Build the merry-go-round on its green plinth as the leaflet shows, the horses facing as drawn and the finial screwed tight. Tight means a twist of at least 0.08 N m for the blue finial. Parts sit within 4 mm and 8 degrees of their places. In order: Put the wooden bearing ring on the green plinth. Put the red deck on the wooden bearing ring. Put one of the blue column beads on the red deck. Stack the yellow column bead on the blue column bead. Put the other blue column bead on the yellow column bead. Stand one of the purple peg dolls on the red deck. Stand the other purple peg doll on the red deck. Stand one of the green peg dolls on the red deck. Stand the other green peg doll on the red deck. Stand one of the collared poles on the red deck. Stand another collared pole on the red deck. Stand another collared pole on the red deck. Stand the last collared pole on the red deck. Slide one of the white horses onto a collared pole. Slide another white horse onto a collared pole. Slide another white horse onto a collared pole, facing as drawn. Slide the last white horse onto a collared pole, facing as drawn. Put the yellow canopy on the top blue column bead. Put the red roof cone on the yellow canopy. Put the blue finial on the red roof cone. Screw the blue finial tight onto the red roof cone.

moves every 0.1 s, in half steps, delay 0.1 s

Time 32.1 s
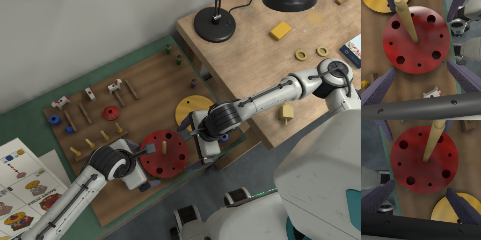C569 R516706298471596494479499598126e606638329 L485705285525596515552500415126e429631212

R533466516501536484460 L465420507
R558494527501568470460 L448406524
R571508531496582465500 L434412552
R574510528490582465460 L425430575499502501500
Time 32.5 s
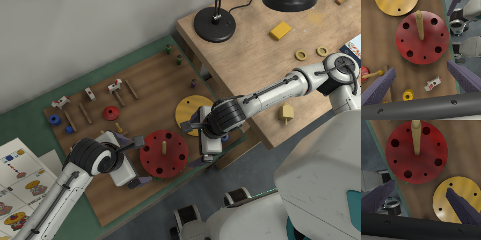C569 R523699302481598501506500600125e605632329 L477689287525596516552501415126e429630209

R574510525484582465460e510490501 L419444589497500503500e500470574
R571510523480584469464e521496504 L419452595497500503500e504466578
R568510520476584473500e538510507 L419454595e504482547
R565510517473580476500e552520507 L424458591499500504500e516476583
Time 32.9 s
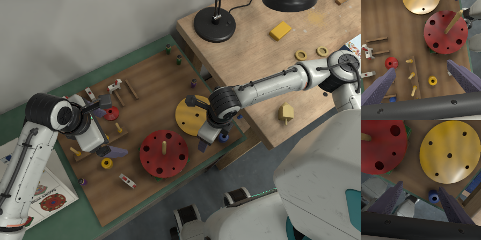C569 R539701307506600494565501576083e607630330 L460675305525596514551499414126e429624224

R552508513475568483500e554520506 L439468575e520472576
R538506510479550490500 L458478554e517480554
R520502506489528494500 L476488527501498504500e508492525
hold
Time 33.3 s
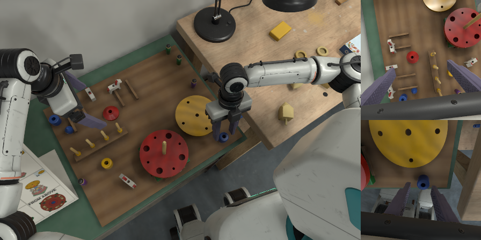C569 R551703310510595470594501534050e619634331 L447668321524596512551498414126e433619239

hold
hold
R500516500
R500532497
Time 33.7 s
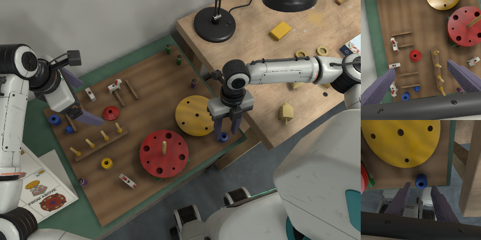C569 R551703311510594469595500530050e619635331 L446667322523597513551500414126e433618240

R500538497
R500534500
R500522500
R499510501501500501475
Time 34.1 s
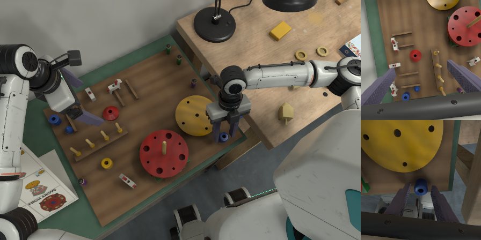C569 R551710310510594469595500530050e619639331 L446667322522597513552500414126e433618240

hold
R500500500500500500500
hold
hold
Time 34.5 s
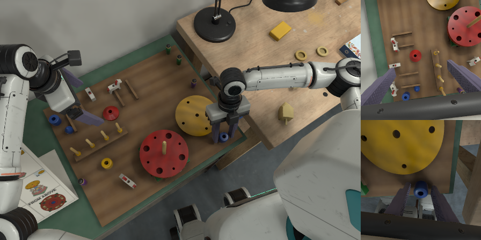C569 R551712310509595469595500530049e619639331 L446667322522597513552500414126e433618240

R500500500
R500496500
R500476500500502500500
R494452497500504500490
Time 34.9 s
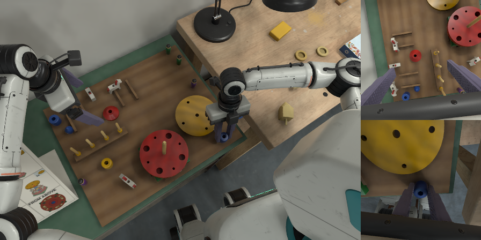C569 R551711310510595469595500530032e619639331 L446667322522597513552500414126e433618240

R476430493500512500500
R456416484500524500500
R429414477499540499500e463452497
R409420472499552499500
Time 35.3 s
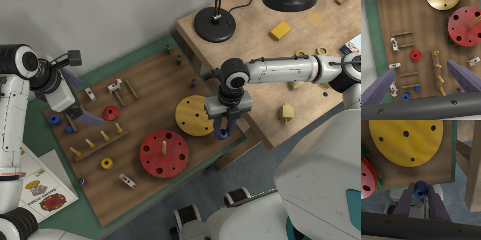C569 R546697309506595469598500520032e617633331 L446667322522597513552500414126e433618240

R401422469500558500500
R400424468500558503500
R400424470500558503500
R400424470499558501500e441442472
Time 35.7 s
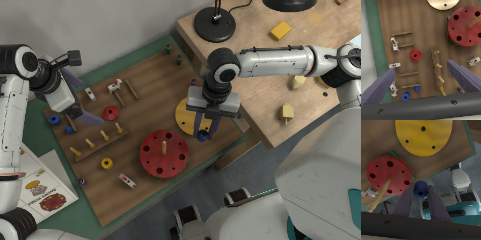C569 R525679302493595469598500478032e604622329 L446668322522597513552500414126e433618240

R404426472500558500500e441442466
R412436475501554501500e446454466
R436474482500538503500e463476477
R466514492500520503500 L500500500
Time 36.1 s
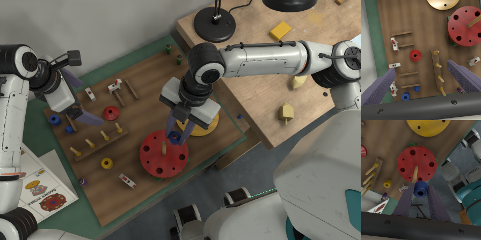C569 R504664296481595474580499440032e590611322 L446667322522597513552500414126e433618240

R487520499
R497508500500502500500
hold
R500500500500500500500
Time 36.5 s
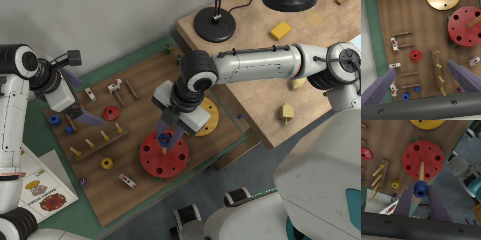C569 R499666295478595476574500432032e588611320 L446667322522597513552500414126e433618240

hold
R500502500
R499506501
R499510501
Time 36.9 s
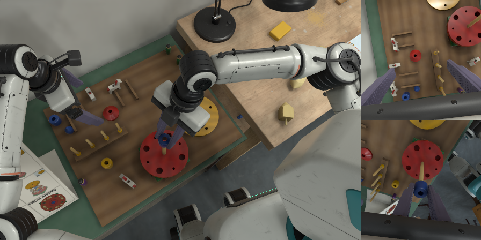C569 R499666295478595476574500432032e588611320 L446667322522597513552500414126e433618240

R500512500
R500512500
R501510501
R500510500
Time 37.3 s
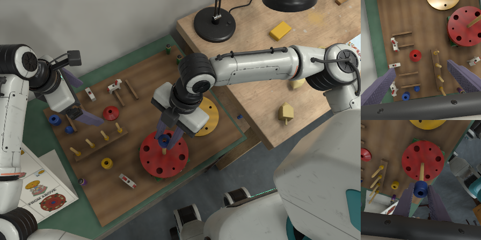C569 R499668295478595476574500432032e588612321 L446667322522597513552500414126e433618240

R500512500
R500512500
R500508500
R500504500
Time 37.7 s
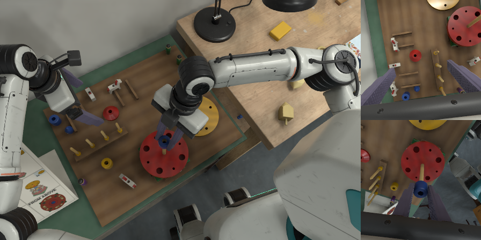C569 R499671295478595476574500432032e588613321 L446667322522597513552500414126e433618240

hold
hold
R500526500
R500554500
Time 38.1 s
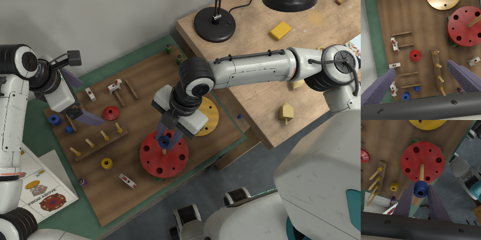C569 R499671295478595476574500432032e588614321 L446667322522597513552500414126e433618240

R500576500
R500586500e501536507
R500586500
R501578499
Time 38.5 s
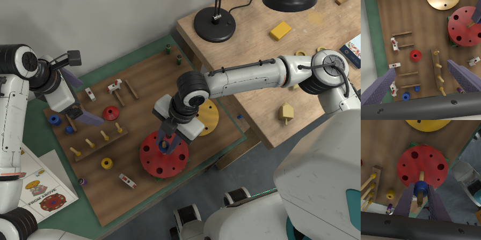C569 R499687295478595476574500432032e588621323 L446667322522597513552500414126e433618240

R500558500
R500534500500500500510
R500514500
hold
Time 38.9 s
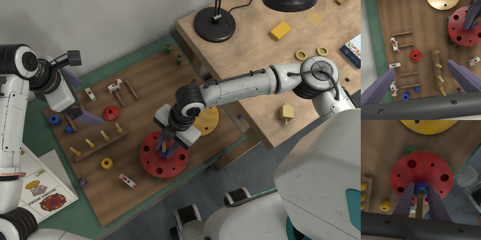C569 R499700295478595476574500432032e587628323 L446667322522597513552500414126e433618240

hold
hold
hold
R508474508 L503512480496506507460
R524450518501496499500 L508524455490512518460
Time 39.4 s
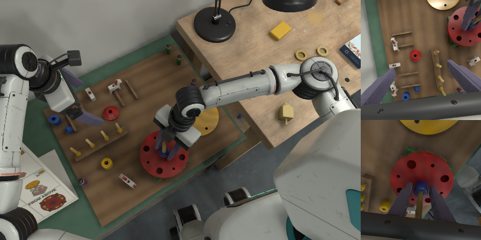C569 R499700295478595476574500432042e588628323 L446667322522597513552500414126e433618240

R561440530508488494500e541454513 L516538425484520533460
R600446538514478489500e561446516 L518552402480528542460
R624464542518472484500 L520562393480530548460
R636482545523466483500 L518570397483528548464
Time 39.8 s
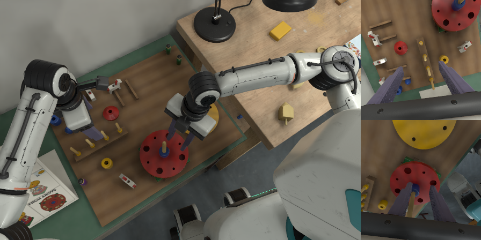C569 R512688301484597480579501439042e597619326 L449676307501600501538501408086e431619234

R640492547525464483500 L514586418486524540500
R640492549527464484500e593466503 L511600443490516527500e499520504
R639492551528466486500e600466496 L507588467494508514500
R639490548530466487500e607474489 L504564487497504506500
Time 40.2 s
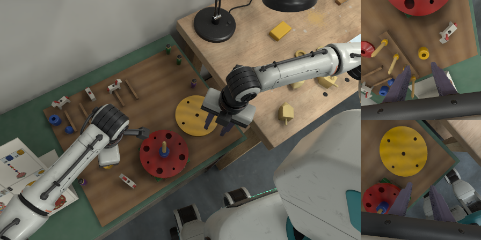C569 R542685311497600497592502462042e617612328 L452694289470595494521501402050e430624231

R634490547528464489500e617484482 L500534497
R629492547527466490500 L500510500
R602492537521474493500
R572494524516482496500
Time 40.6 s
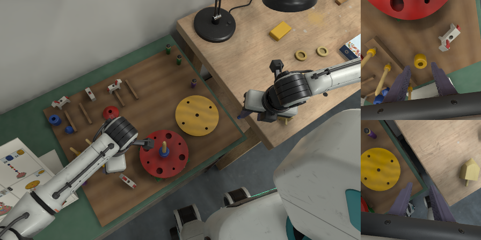C569 R571683321501598519599501487042e643609324 L452703287468594494519500402050e430626232

R537498514508490497500
hold
hold
hold
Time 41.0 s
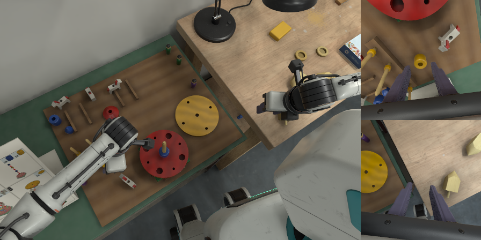C569 R581682325500597526600501496042e654610320 L453703287468594494519500402050e430626232

R501500499 L500516500
L499532499
L499538499
L500534500
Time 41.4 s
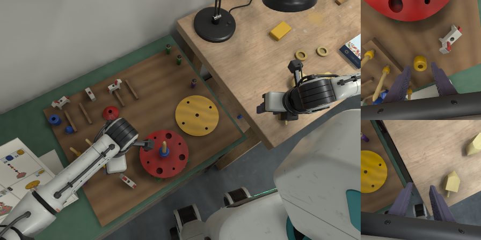C569 R581682325501597526600500496042e654610321 L452707287468594493520500402050e430627233

L500522500
L500510500501500499475
hold
L500500500500500500500
